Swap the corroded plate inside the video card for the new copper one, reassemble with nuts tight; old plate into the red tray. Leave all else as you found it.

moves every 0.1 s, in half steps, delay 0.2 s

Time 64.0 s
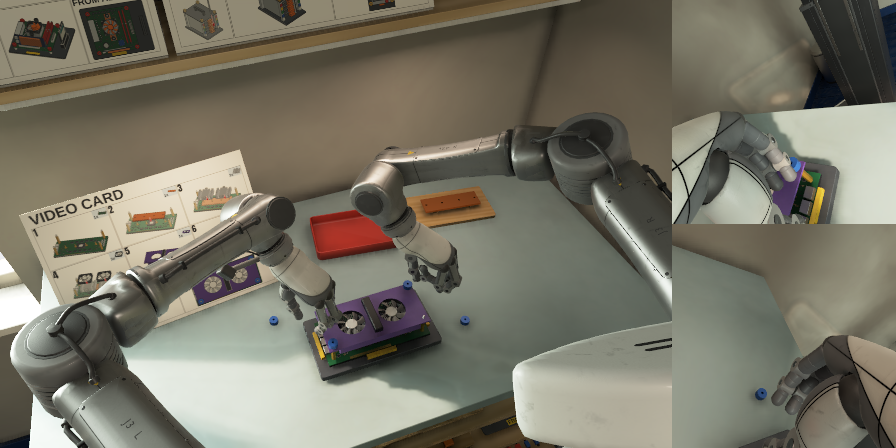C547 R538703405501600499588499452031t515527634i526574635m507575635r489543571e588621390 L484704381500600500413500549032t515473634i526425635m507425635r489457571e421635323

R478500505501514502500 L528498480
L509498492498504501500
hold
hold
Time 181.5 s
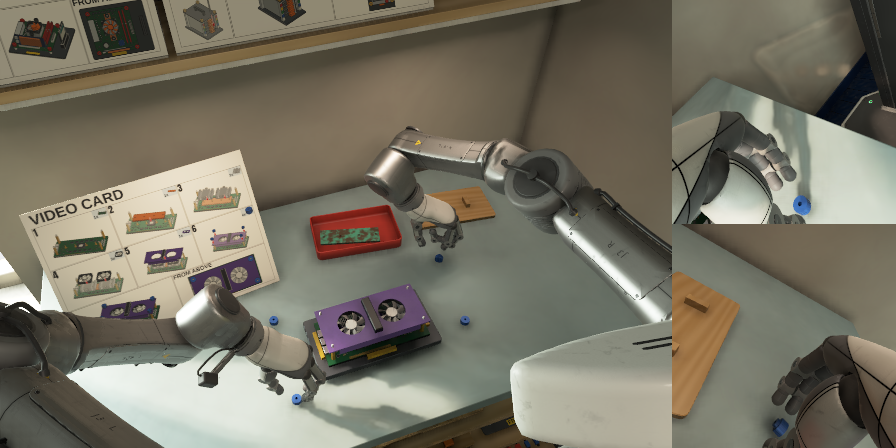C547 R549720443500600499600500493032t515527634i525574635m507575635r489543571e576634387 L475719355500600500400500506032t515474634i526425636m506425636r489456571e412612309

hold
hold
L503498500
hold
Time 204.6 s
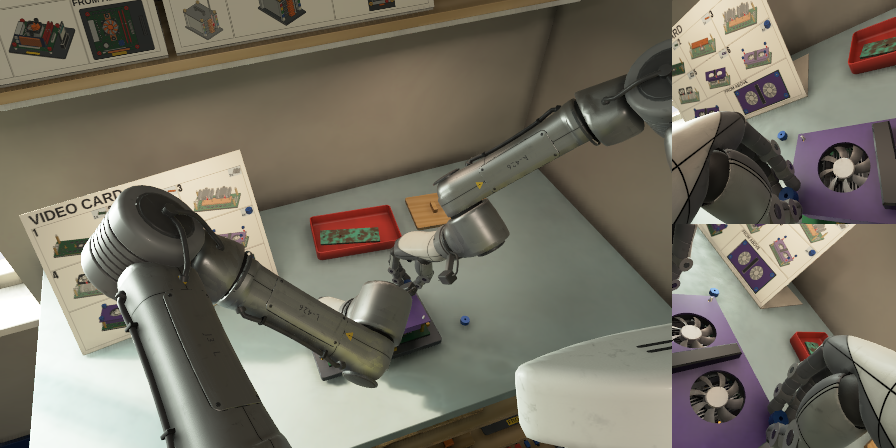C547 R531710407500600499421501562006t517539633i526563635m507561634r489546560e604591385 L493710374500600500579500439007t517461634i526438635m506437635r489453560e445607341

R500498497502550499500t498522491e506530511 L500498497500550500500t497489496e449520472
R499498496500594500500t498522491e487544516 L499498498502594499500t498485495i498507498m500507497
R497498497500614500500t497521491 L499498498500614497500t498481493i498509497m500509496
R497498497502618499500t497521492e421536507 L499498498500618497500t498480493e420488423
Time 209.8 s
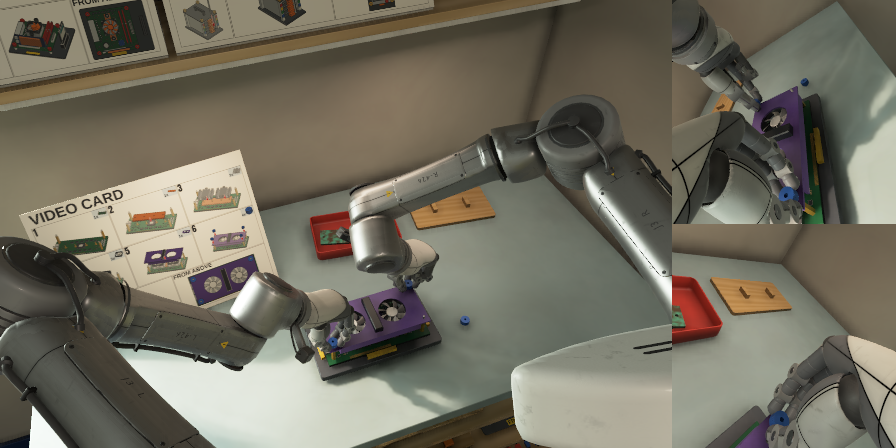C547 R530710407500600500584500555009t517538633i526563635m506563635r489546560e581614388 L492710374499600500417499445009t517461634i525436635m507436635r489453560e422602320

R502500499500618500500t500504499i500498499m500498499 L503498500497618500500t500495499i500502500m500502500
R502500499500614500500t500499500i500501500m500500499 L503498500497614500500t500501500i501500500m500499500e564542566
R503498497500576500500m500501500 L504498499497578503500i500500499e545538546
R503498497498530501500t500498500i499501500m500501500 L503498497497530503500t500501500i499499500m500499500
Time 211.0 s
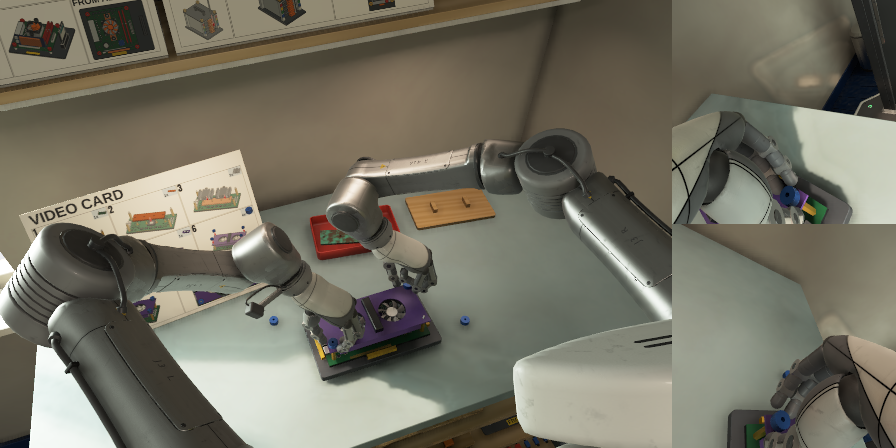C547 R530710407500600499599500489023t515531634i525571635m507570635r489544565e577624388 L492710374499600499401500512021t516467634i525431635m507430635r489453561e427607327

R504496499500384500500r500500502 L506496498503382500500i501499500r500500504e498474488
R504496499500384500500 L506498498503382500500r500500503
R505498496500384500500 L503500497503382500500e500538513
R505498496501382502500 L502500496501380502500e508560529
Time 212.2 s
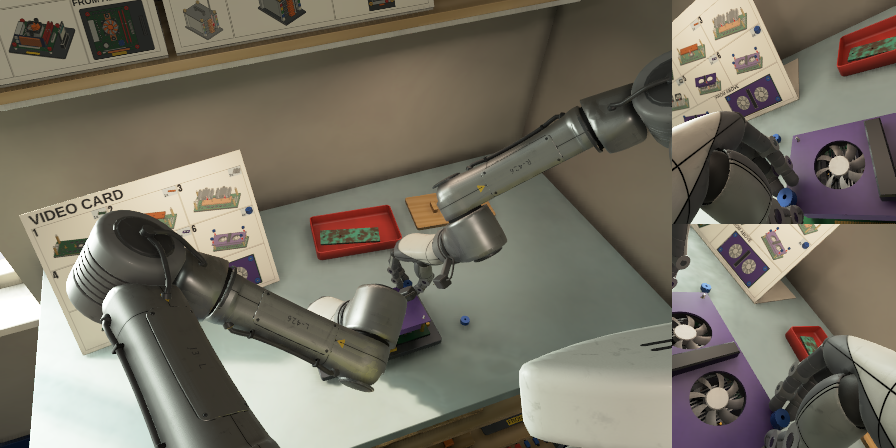C547 R531711406501600501423500563016t516534634i526567636m507566635r489543571e608595387 L494710374501600500577499436017t516466634i526433635m507433635r489456571e440613339

Rt501513495i499492497m500490497r500501498 Lt501490496i499503498m500506497r500500498
Rt501513495i499491497m500489497r500500497 L502498499t501483494i498507497m499510496r500500497
Rt501514495i499490497m499490496r500500497 Lt500489496i499505498m499507497r500500497
R500498497500514500500t501517494i498490497m499490496r500500497 L500496497500514500500t501486495i499505498m500508496r500500497
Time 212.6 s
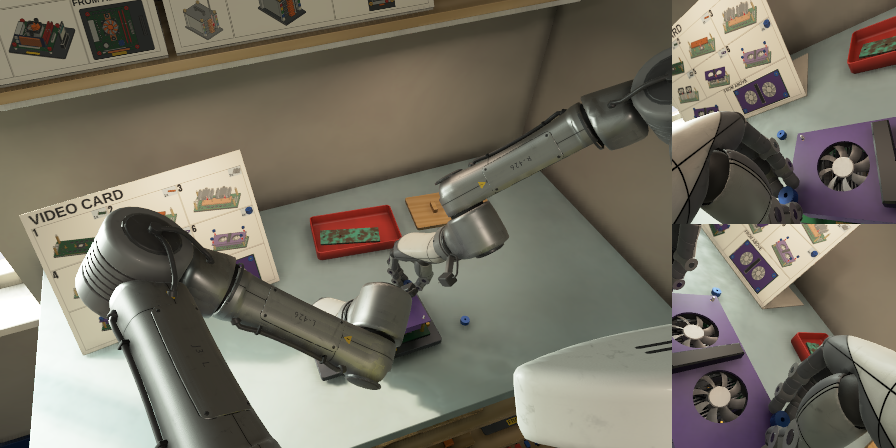C547 R531710406500600500421500561010t517538633i525564635m507565635r489543571e608594386 L493710374500600500579500439011t517462633i525435635m507434635r489456570e441613340

R500500497500558500500t501516494i498491497r500500497e500534510 L499498498502556499500t501486495i499506498m500507497r500500497e460490473
R500498497500596500500t501514495i498493498m500492497r500500497 L499498498502596499500t501485495i499507498m500508497r500500497
R497498497502612499500t501515495i498492498r500501497e440540512 L499496496500612500500t501483494i499507498m500509496r500499497e422480432
R496500498502616499500t501515495i498491497m500491496r500501497 L497498497500616497500t501481492i499509497m500511495r500499497e423476424
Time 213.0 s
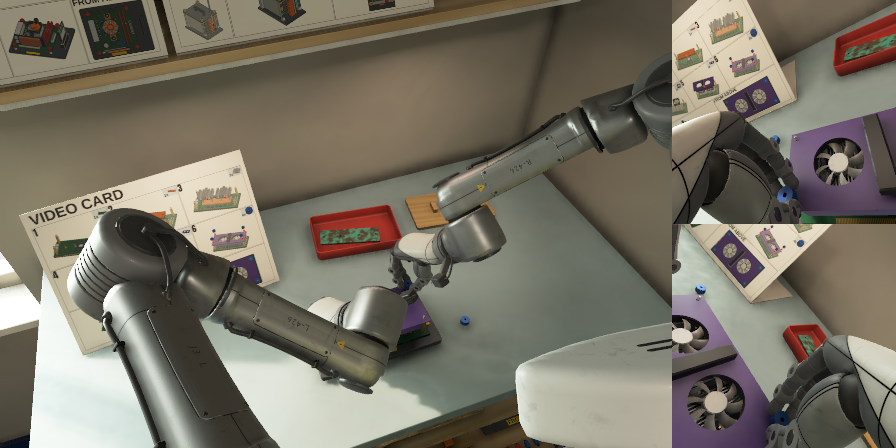C547 R531710406500600499434501575007t517539633i526562635m506563635r489544566e608597387 L493711374500600500566500425008t517461632i525436634m507435634r489456566e438612337

R499500498502618499500t501515495r500501497 L497498497500620497500t501478491i498510497m499512495r500499497
R499498498500618497500t500511496i499494497m500494497r500501497 L499496498500620497500t501478491i498509497m499512495e454476440
R499498498500618497500t500508497i499496498m500495498 L500496500500618497500t501478491i498510497r500499498
R502500499499618498500t500505498i499498499m500496498r500501499 L500496500500618497500t501477490
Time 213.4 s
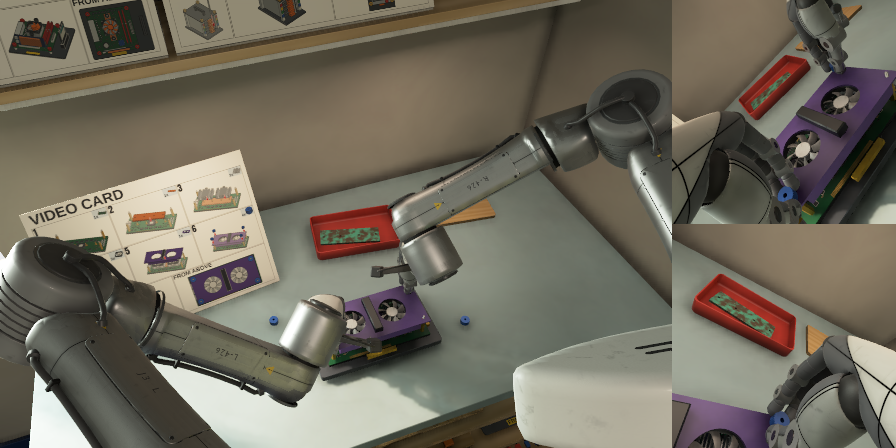C547 R530710407499600500515500599008t517538633i526561635m507563635r489545563e594605389 L493711374499600499484499401007t517460633i525437634m506436634r489455562e423608323

R502498499500618500500t500507498i499497499r500501499 L500496500500618497500t501477490r500499499
R502498499500618500500t501512496i499494498m499493497 L501498502499618498500t501477490
R502500499500616500500t501517494i498492497m499491496 L503498500499618498500t501479491i498509496e549512558
R503500500500618500500t501512496i499494498m500493497 L504496502499618498500t500485495i499506498m500507497e548534559
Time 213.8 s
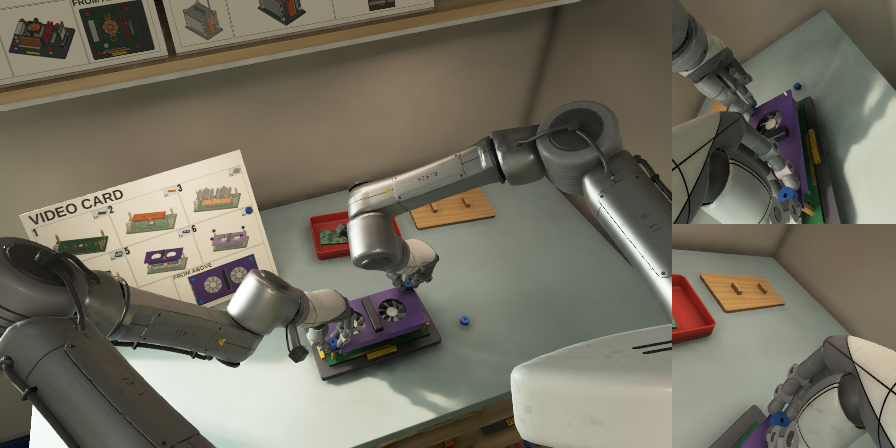C547 R530710407500600500587500549009t516538633i526562635m507564635r489546560e581617388 L492710374500600501413500451007t517460633i525438635m506437634r489454560e422602320

R502498499500616500500t500503499i500498499m500499499 L504496502498616501500t500496498i500502499m500502499e550554562
R502498499500604500500t500499500i500501500m500501500 L503498500497606503500t500501500i500500501m500499500
R503498497498562501500t500498500m500501500 L503498500497564503500i500499500
Rt500498500i499501500
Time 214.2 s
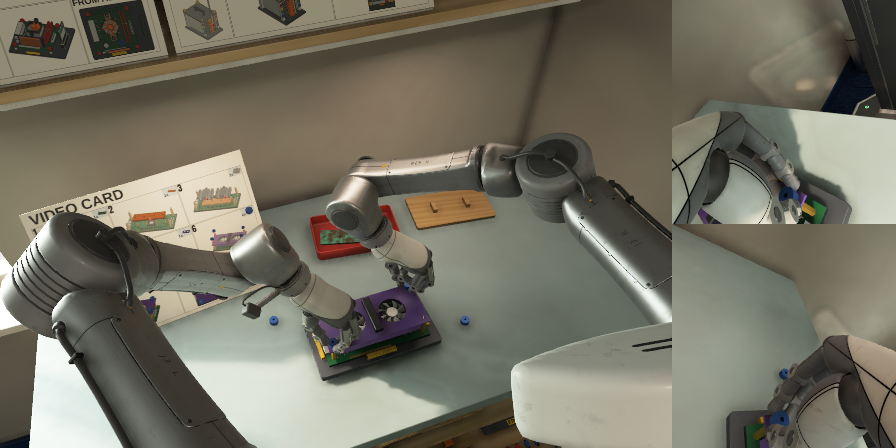C547 R530710407500600500593500462009t517539633i526563635m507564635r489546560e578629388 L492710374501600501407500537008t517461633i526437635m506436635r489454560e432607331

R502498496t500498500i500501500m500501500 L503496497t500500499i500499500m500499500
R500496497500488500500t499497500i500504500m500504500 L500496497500488500500t500502500i500497500m500496500
R500498497500446500500t499496500i500505500 L503498497500446500500t500503500i500496500m500495500
R500498497501402502500t500498500i500503500 L502498496500404500500m500497500
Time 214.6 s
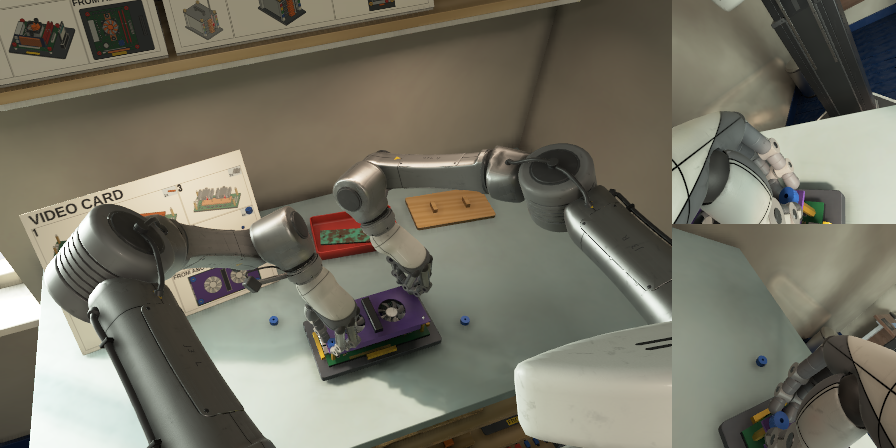C547 R530710407500600499579500438013t516536633i526564635m507565635r489546560e580633388 L492710374500600500421500561012t516463633i526435635m506435635r489454560e437609336

R499496496503384500500t500499500i500503500m500502500r500498505e487442497 L499496493500386500500t500501500i500499500e461498462
R501494494502382499500t500499501 L501496494502380499500t500501500i500499500r500501504
R503496497502382499500r500499506 L503496495503380500500t500502501i500499500m500499500r500501506
R504498499500384500500t500499501r500499506 L505494496503382500500t499503501i500498500m501499500r500501506
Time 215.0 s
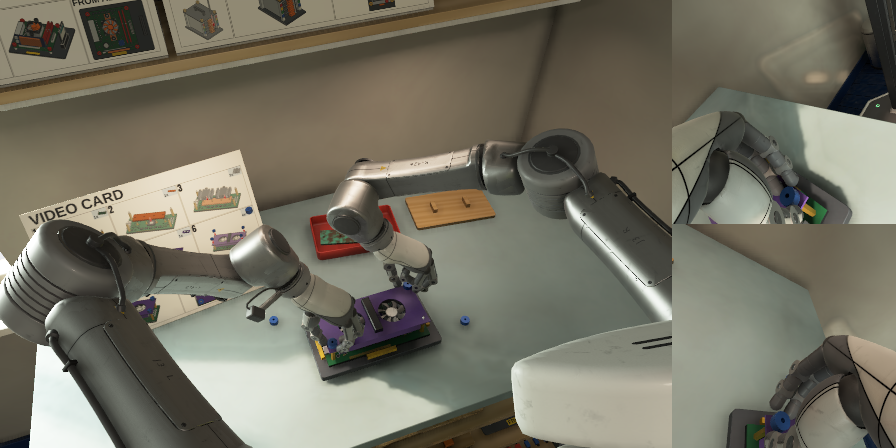C547 R530710407499600500600501495020t516532633i526569635m507569635r489546561e578624388 L492710374499600498400499506018t516466633i526432635m506431635r489454560e428605327

R504498499500384500500r500499506 L506498498503382500500r500501506
R503496497500382500500 L504498499503380500500r500501505e499514506
R505496496500384500500 L503498497503382500500e504536520
R505498496500384503500 L502500496501384502500r500501502
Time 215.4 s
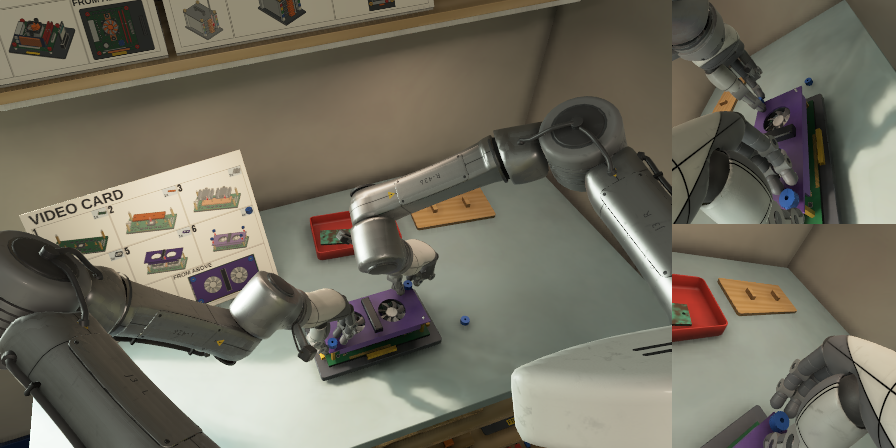C547 R530710407500600500566500575023t515531634i526570635m507570635r489544569e584612389 L493710374500600499434499425022t515468634i526430635m507430635r489455567e423601320

R503498497500382503500 L505500496500382503500t500501500e558530569
R504498499500384503500t500503500i500499500m500498500e584470496 L506500498501382504500t500499500i500501500m500501500e581520581
R507500499498386501500t501506500i500496500m500495500 L506500498501386504500t501496500i500504500m500504500
R507498499498394501500m500495500e534462488 L506500498499394506500m500504501e581518565
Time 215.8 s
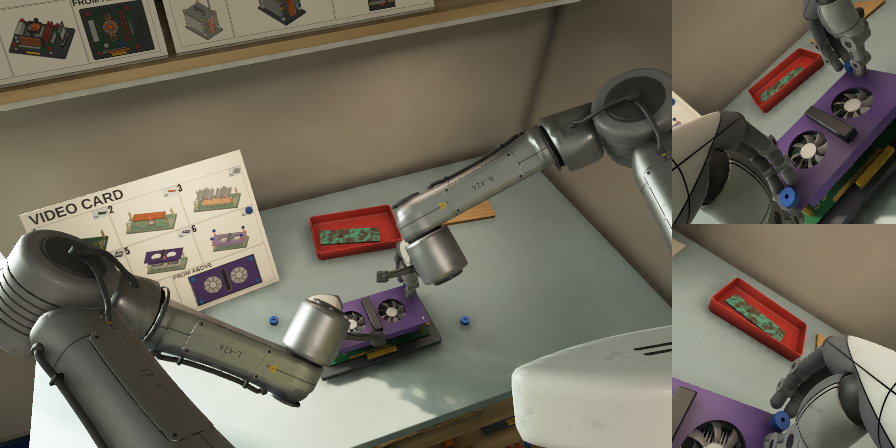C547 R530710406501600500481500598023t515531634i526570635m507570635r489543571e600603389 L493710374502600499518498402023t515469634i526430635m507430635r489457571e428607328

R503496500498436504500i500496500m500495500 L503500497499434506500i500504500m500504500
Rt500504499i500499500m500498499 L502498496t500497500i500504500m500501500
R499496498500498503500t501514495i499494498m500494497r500500498 Lt500499500i499500500m500502499
Rt502519493i498492497m499492496r500500497 Lt501491497i499503498m499506497r500499498
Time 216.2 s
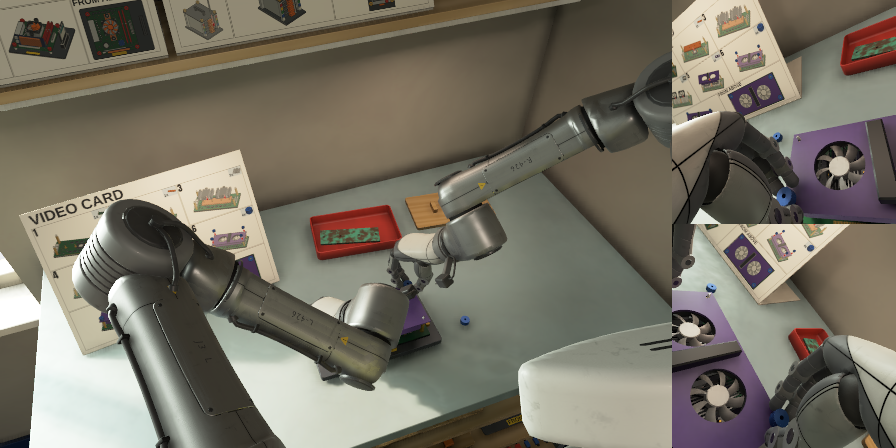C547 R531711406501600500421501562013t516537634i526567635m507566636r489543571e608595387 L494710374501600500578499437016t516465634i526434635m507432636r489457571e442611340

Rt501517494m499493497r500500497 Lt501482493i498507497m499511495r500500497
Rt501518493i498491497m499492496r500500497 Lt502477490i498511496m499513494r500500497
Rt501514494i499492497m500494497r500500497 Lt502479492r500500497
Rt501515494i499491497m500493497r500500497 Lt501480492m500513495r500500497
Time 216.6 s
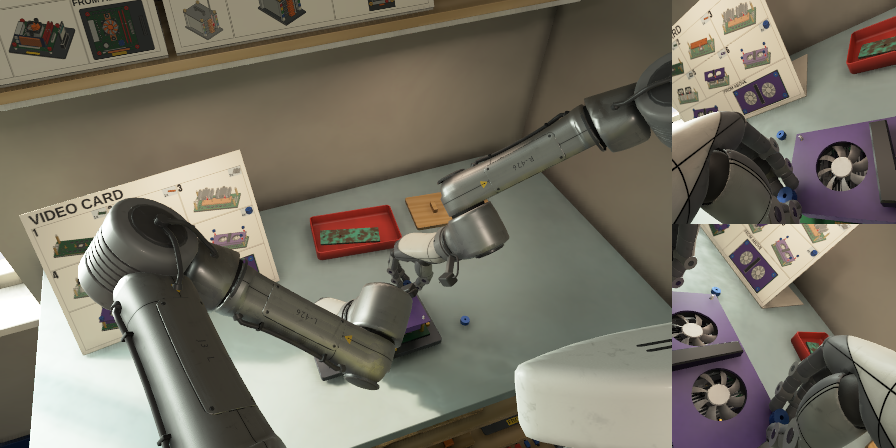C547 R531711406500600500421500561008t517540633i525566635m506564634r489543568e609596387 L494710374500600500579500438009t517460633i525436634m506434635r489456570e443611341

R500494497t500515495r500501497 Lt500487495i500506498m500510496r500500497
Rt500516495r500501497 Lt500487495m500509496r500500497
Rt500516494r500501497 Lt500487495m499509496r500499497
Rt500515494r500501497 Lt500487495i499505498r500499497
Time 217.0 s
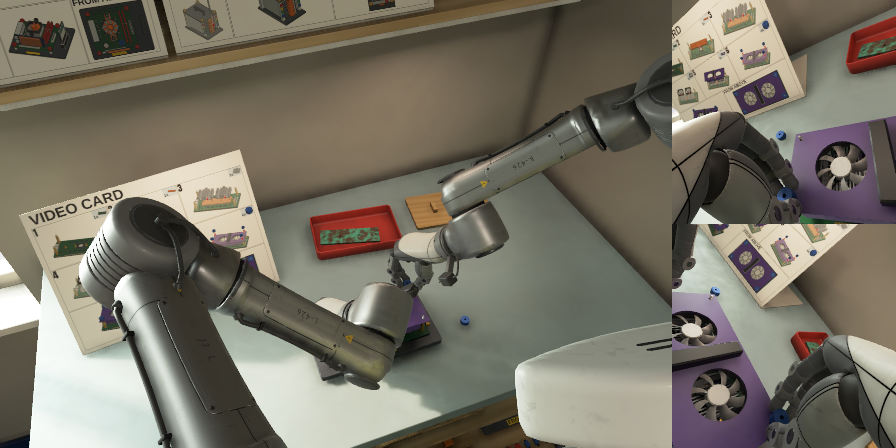C547 R531711407500600500421500561008t517540633i526565635m506563634r489544565e609596387 L494710374500600500579500438008t517460633i524437634m507435635r489456566e443611341

Rt500513496i498492498 Lt500487495r500499497
R501496494500526500500t499511496i499493498m500494498r500501499e501516504 L499498498500524500500t500486495i499506498m500510496r500499498
R499496496500572500500t499511496r500501499 L499498498500570500500t500486495e455488467
R496496495502604499500t499510496i499494498m500495498 L497496497502602499500t500484495m500511496r500498499
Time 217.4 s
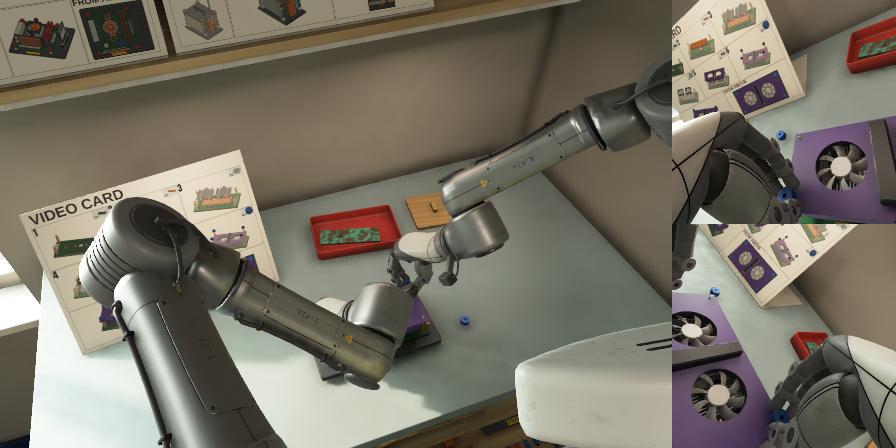C547 R531710407500600500421500561008t517540633i526565635m506563634r489545561e609596387 L494710374500600500579500438008t517460632i525437634m506435635r489455562e443611341

R495496497502614499500t499511496e429536511 L495498494500614497500t501482493i498506498m499512495e415484427
R495496497502616499500t499511496 L493498495500618497500t501479492i498506498m499514494e421482422
R496496498502618499500t499513496 L495498497500618497500t501478491i498507498e426496421
R499496498500620497500t499514495 L496498498500620497500t501478491
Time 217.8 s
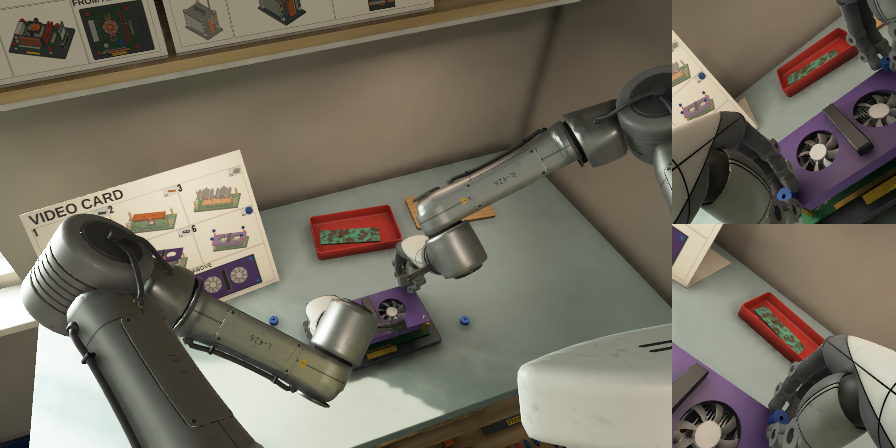C547 R531710406499600499478501597009t517539634i526565635m506563635r489546560e603603389 L494710374500600499523500403006t517460633i525439633m507435635r489453560e430607330

R499498498500618497500t499514495i499494498m500494497 L497498500500620497500t501478491i499506498
R500498500500616497500t499513496m500494498 L498498501502618499500t501480492i499505498m500512494
R501496502500618497500t499513496 L500498503500618497500t500482493i500504499m500511495
R501496502500618500500t499512496 L498498504499618498500t500484494i500503499m500510495e545496549
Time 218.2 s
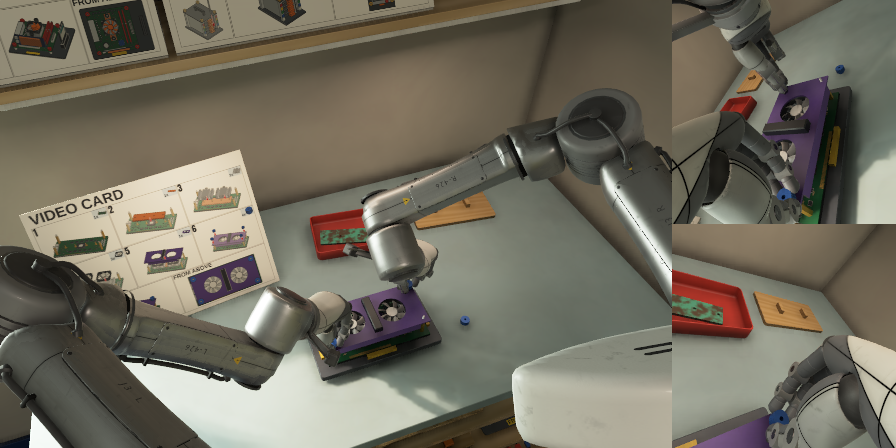C547 R530710406499600500562501578008t517540634i526565635m506563635r489546560e586612389 L493711374499600500438499422006t517460633i524440634m506436635r489453560e420604319

R501496502500618500500t499511497i499495499m500495498 L501496504499618498500t500485494i500502499m500509496e545522556
R503496500500618500500t499506498i499497499m500497498e478550495 L504498505498618501500t500491497i499501499m500505498e550542562
R502496499500618500500t500501500i500499500m500499500 L503498503498618501500t500499500i499500500m500501500e557548564
R502496499500596500500t500499500i500500499m500501500 L503496503498596501500t500501500m499500500
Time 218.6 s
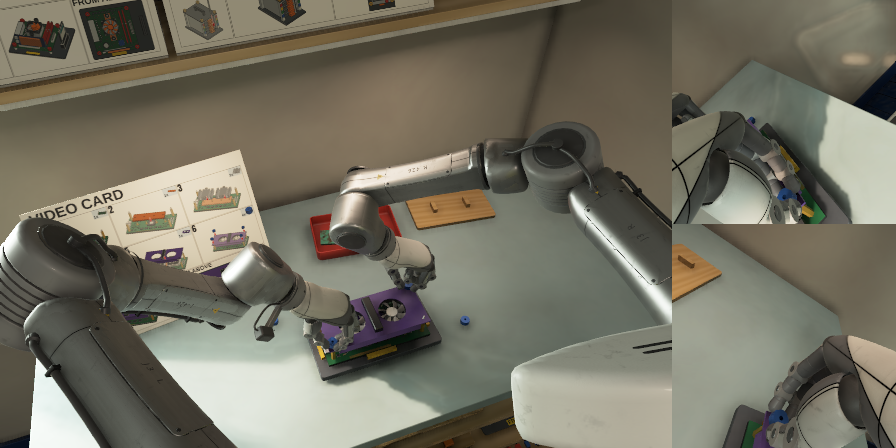C547 R530710407500600500600500500008t517540634i526565635m507564635r489546560e578625388 L492710374501600501400501500007t517461633i525440634m506436635r489453560e427603326

R504498499500548500500 L505498503498548501500i499500500m500500499e534524532
Rt500499499i499500499m500500499 Li500500499m500499500
R502496496t500499499i500501500m500501499 L502498499t500500499i500500499m500498500
R500496497498476501500t499496500i500505501m500504500 L502496499498478501500t500503499i500497499m500495500
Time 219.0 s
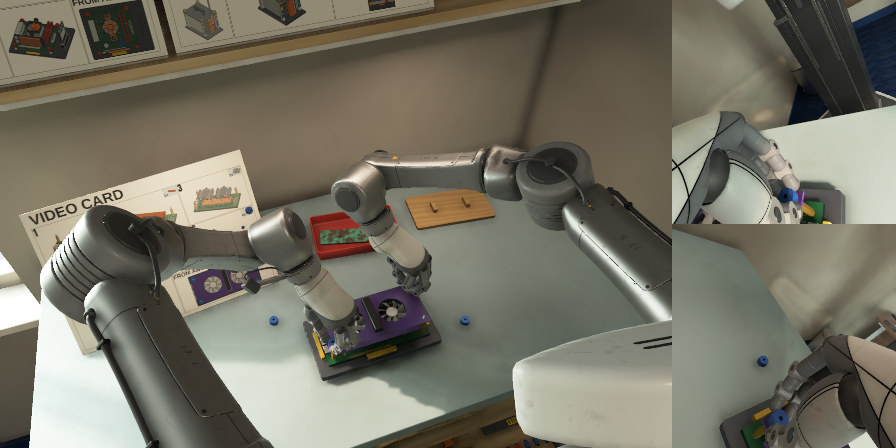C547 R530710407500600500579500439012t516538634i526566635m507565636r489546560e579632388 L492710375501600500421500561011t516463633i525437634m506435635r489453560e436609336

R502498499498430501500t499493500i500507500m500505500r500498505 L503496497498432501500i500496500m500497500
R501496494500396500500i500505500m500504500r500497507 L502498496500396500500m500498500
R499496493503384500500i500501500r500497507 L498498494503384500500
R501496494503382500500i500498500r500499506 L499496493503380500500t500502501i500498501m501499500r500502505
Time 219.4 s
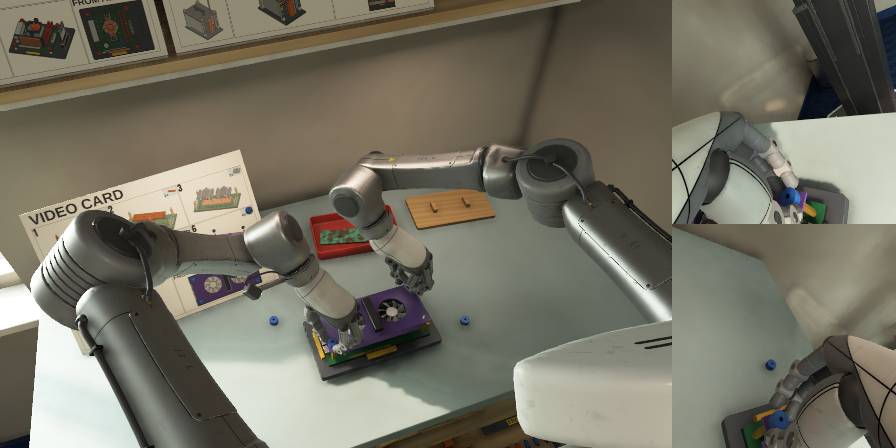C547 R530710407500600499591500459020t516534634i526571635m507569635r489546561e578629388 L493710375500600499409500541017t516466633i525434634m506431635r489453560e432609332

R503496497500382500500r500500504 L503494495502380499500i500497501r500503507
R507496499500382500500r500501503 L506496498502382499500t500502501r500503507
R506498498500384500500 L506498498503382500500t500501501m500499500r500501506e504488499
R504498499500382500500 L506498498503382500500t500501501i501499501e498524507
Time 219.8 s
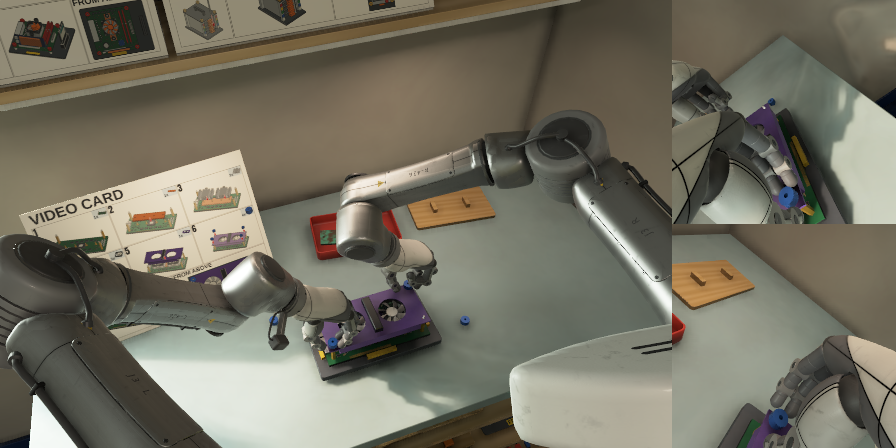C547 R529710406500600500589500546024t515530634i526571635m507571635r489543570e580617388 L492710374500600499411499455021t516468633i525432635m507430635r489455565e422603321

R503498497500382500500e567454503 L502500496501382502500e495558517
R503496497501384502500 L501500494500382503500r500500501
R503498497500384503500 L503500495501382504500e557540570
R507498499498382501500t500501500i500498500m500497500e585472493 L506500498501382504500t501497500i500504500m500502500e580526582
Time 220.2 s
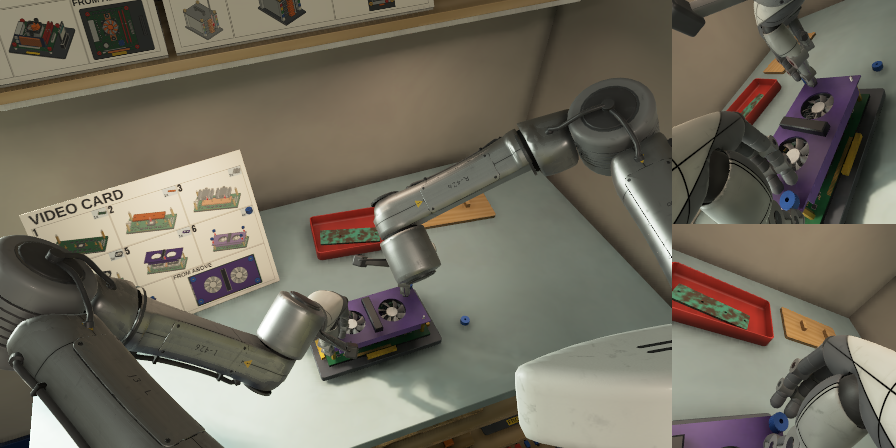C547 R530710406501600500520500598024t515530634i526571635m507571635r489544571e592606389 L493710374502600499480499402023t515469634i526430636m507429635r489456570e422606322

R509500498498382501500t500503500i500496500m500496500 L507500499501382504500t501495500i500506500m500504500e586522577
R504498499498406504500m500496500 L506500498499406506500t501495500i500506500m500504500
R501496502499454506500t500503500i500496500m500496500 L503500495499452506500t501496500m500504500
R498494501500488503500t500503500i500496500 Lt500498499i499502499m500501500
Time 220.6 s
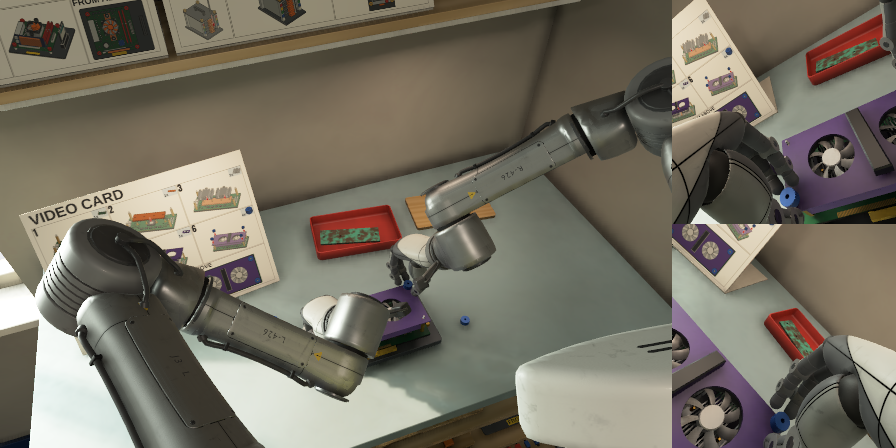C547 R530710406502600500435501576021t515531634i526569635m507568635r489544571e608598388 L493710374502600500564499423018t516467634i526433636m507431635r489456571e436612336

R499498496m500498500 Lt501490497i499506498m500504498r500500499
Rt500503500 Lt502482493i498510496m500508496r500500497
Rt500499500i499500500 Lt502479492i498512496m500510496
Rt500507498i499497499m500495498r500500499 Lt501485495i498509497m500507497r500500497
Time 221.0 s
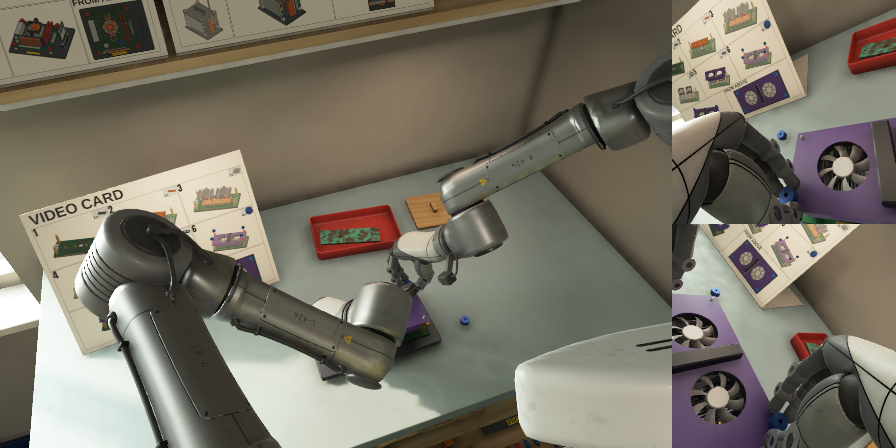C547 R530710406501600500421501561013t516535634i526564635m507565635r489544571e609595387 L493710374500600500579500439010t517462633i526437635m507434635r489456571e441614340

R502500499t501510497i499495498m500494497r500500497 Lt501486495i498509497r500500497
Rt501511496i499494498m500494497 Lt501486495r500500497
R502500496t501513496i499494498m500493497r500500497 Lt501487495i498508497m499506498r500500497
Rt501515495i498493498m499492497r500500497 Lt500488496m499505498r500499497
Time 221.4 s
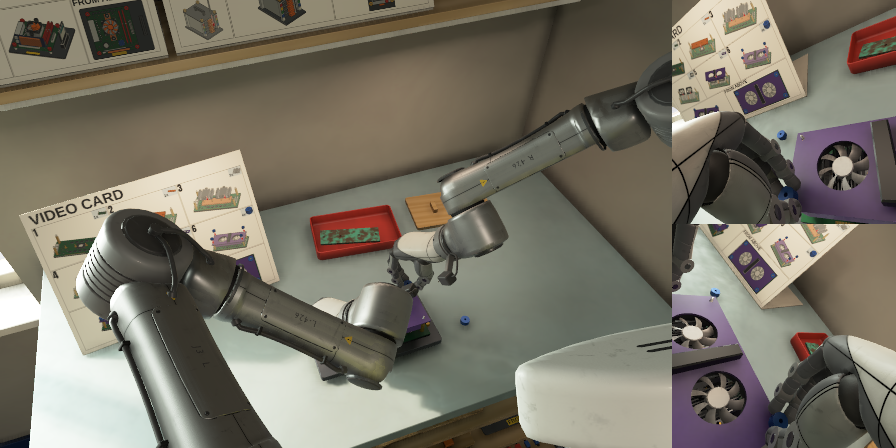C547 R531710406500600500421500561010t516537633i526563635m507563635r489544570e609596387 L494710374500600500579500438007t517460633i526438635m507435634r489456567e441614340

Rt501515495r500500497 Lt500489496i498507497r500499497
R500500497500506500500t501515495i498491497m499491496r500500497 L499498498500506500500t500490497i498507498r500499497
R500500497500544500500t501516495r500501497e502528509 L499498498500542500500t500490497r500499498e474490480
R500500497500586500500t501517494i499490497m500491496r500501497 L499498498500586500500t500488496e443482456
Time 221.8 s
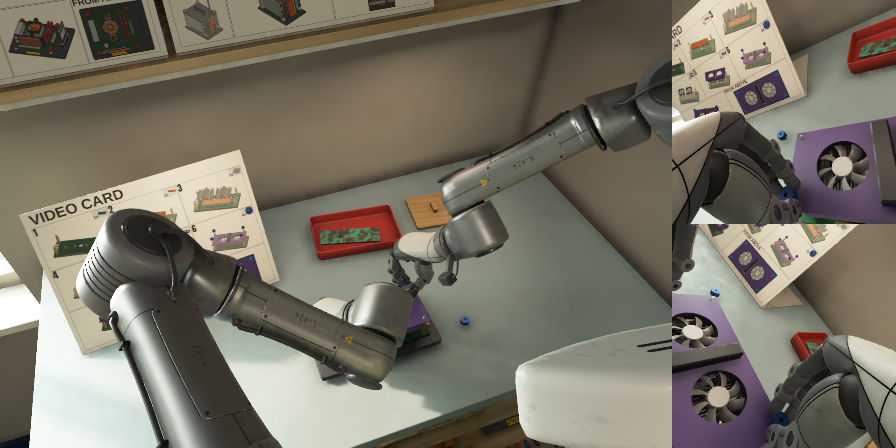C547 R531710406500600500421500561008t517539633i525563635m506563635r489544566e609596387 L494710374500600500579500438007t517460633i526438635m506435634r489455563e441614340

R497500497502610499500t501519493i498489496m500490496r500501497 L497498497500610497500t501486495i499508497r500498499e423480434
R496500498502616499500t501520492r500501498 L497498497500616497500t501484494i499509497m500506498
R496500498502618499500t501520493m500489496 L497498497500618497500t501484494e427478423
R499500498500620497500t501518494i498490497m500491496r500501499 L499498498500620497500t500485495
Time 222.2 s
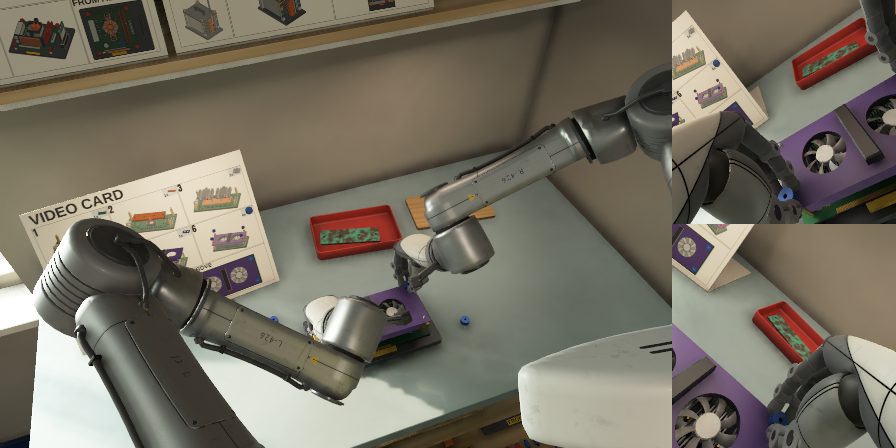C547 R531710406500600499465501594007t517539633i526562635m506562635r489545562e606602389 L493710374499600499536499407008t517461633i525438635m506436634r489454561e431611331

R499500498500618497500t500515495i499492498m500492497 L500498500500620497500t500487496i498507498m501504499e470474457
R499500498500616497500t500511496i499494498m500494497 L500498500500618497500t500488496i498506498
R500500500500618500500t499507498i499496498m500495498 L500498500500618497500t500489496i499505498m501502499
R500500500500618500500t499504499i499497499m500497499 L501498502500620497500t500492498i499504499m500501500
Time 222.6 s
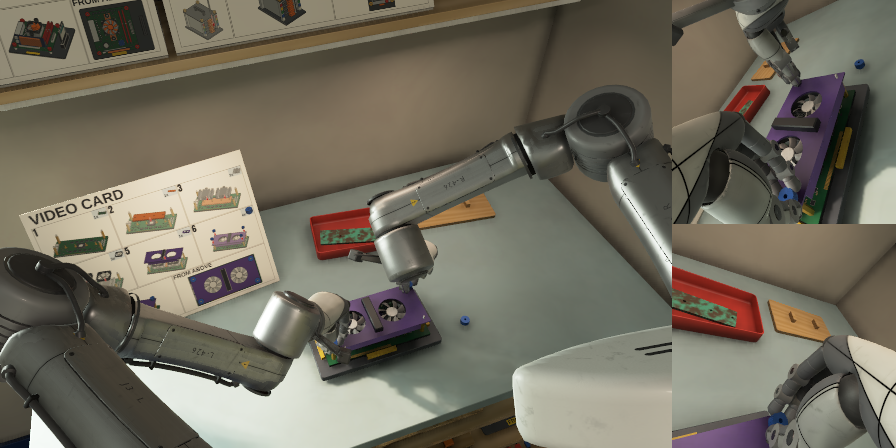C547 R530710407500600500551500586008t517538633i525562635m507562635r489546560e589611389 L493710374499600499449499414007t517461634i526439635m506436634r489453560e420605319

R500500500500618500500t499503499 L503498500499620498500t499494498i499503499e550502555
R502500499500618500500t499504499i500498499m500497499r500500501e472556494 L504496502497618500500t499495499m500501500e552526561
R502502499500618500500t500501499i500499499m500498499r500500501 L503498500498618501500t500497499i500501499m500500499e549550561
R502500499500614500500t500501500m500500499r500500499 L503498500498616501500t500499500i501500500
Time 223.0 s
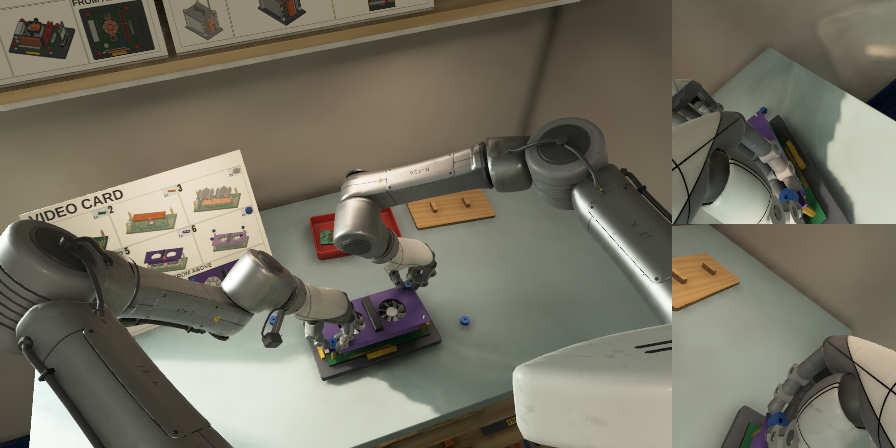C547 R530710407500600500599500513009t516537634i526563635m507563636r489546560e579623388 L492710374500600501401500487009t516462634i526439635m507436635r489453560e427601325

R502500499498576501500t500499500i499500500r500500499 L503498500497576503500t500500499m500499500
R502500499498530501500t500499500i499500500m500501500 L504498499497530503500t500501500i500499500
Rt500499500i500501500 Lm500499500
R499496496501498502500t500498500i500503500m500502500 L500496497500498500500t500502500i499498500m500497500
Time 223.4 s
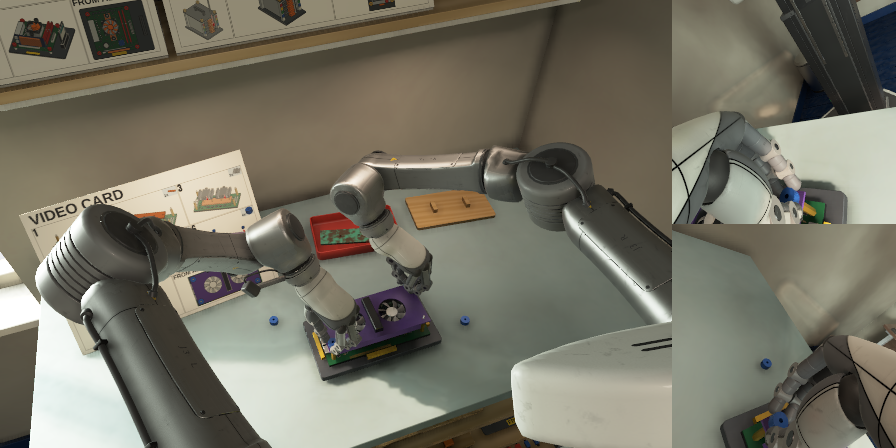C547 R530710407501600500581499441011t516536634i526563635m507564635r489546560e579633388 L492710375500600500419500559010t516463634i527437636m507435634r489453560e437608335

R500498497501460502500t499495500i500506500m500507500r500499502 L500498497500460500500t499505500i500494500m500495500r500501502
R500498497501412502500i500507500m500506500r500499506e479460496 L502498496500412500500i500493500r500503506
R498496494500388500500i500504500r500498508 L501498494500388500500r500503507
R498494494500384500500r500498507 L499496493500382500500r500502507
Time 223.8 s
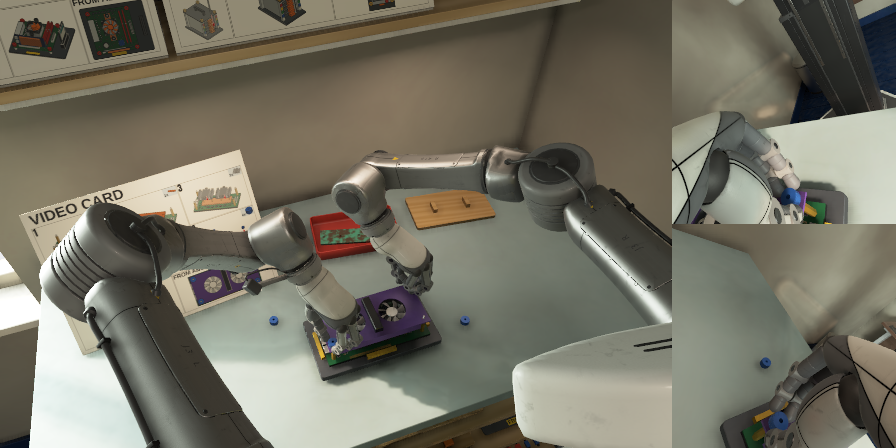C547 R530710407500600500586500449017t516534634i525567635m507567635r489546560e579632388 L493710375500600500414500551016t516466634i526435635m507432635r489453560e435608334

R502496496500382500500r500499505 L502496496502382499500r500501505
R506496498502384499500 L504496499503382497500
R506498498502384499500r500500502 L506498498503382500500r500500502
R503498497500384500500 L505498496503382500500e501502502
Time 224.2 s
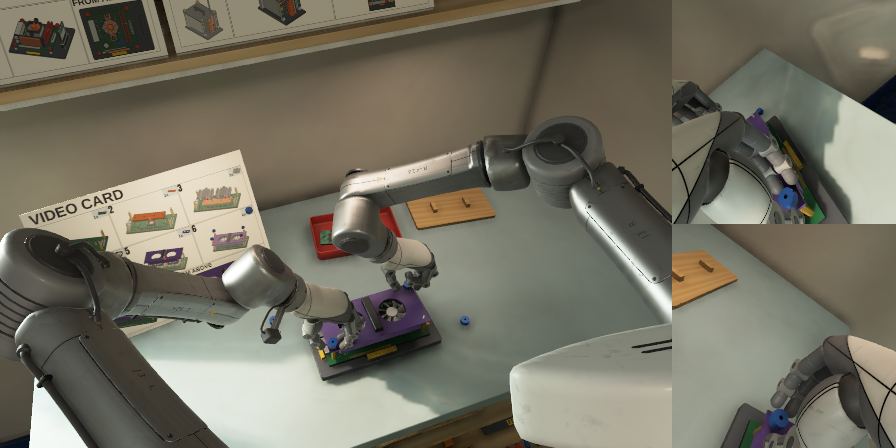C547 R529710407500600499594501533024t515531634i526571635m507571635r489543569e580619388 L492710374500600499405499467023t515469634i526430635m507430635r489457569e423603322

R504498499498384501500e561450502 L503498497503382500500e500534513
R503498497500384503500 L502498496501382502500
R503496497500382503500 L502500496500382503500
R506496498500384503500m500499500 L506500498500382503500i500501500e573524577
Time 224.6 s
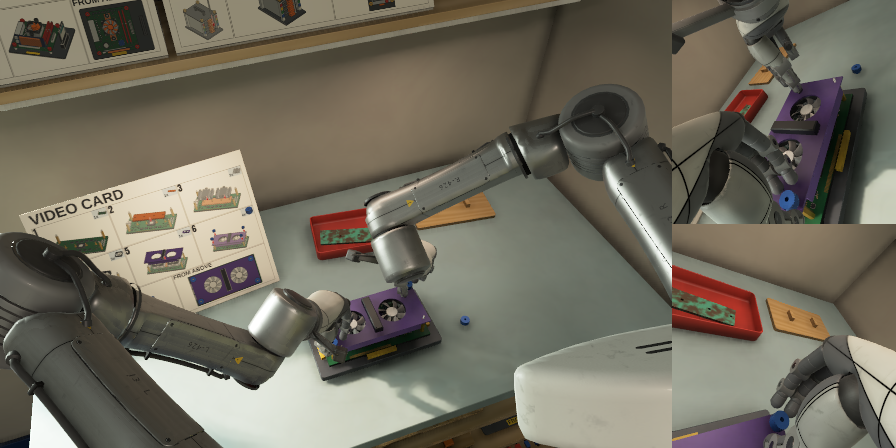C547 R530710407501600499533500594024t515531634i525571635m507571635r489543571e590608389 L493710374501600500467500406023t515469634i526430635m507430635r489457571e422604321

R507498499500386503500t500503501i500497501m500495500e576472492 L506500498501384504500t501496500i500505500m500503500
R507500499498390501500i500496501 L506500498499388506500m500504500e589518572
R504498499500422503500t501504500i500495500m500495500 L505500496499422506500i500505500
R500496500m500499500 L502498496501468504500t500497501m500504501
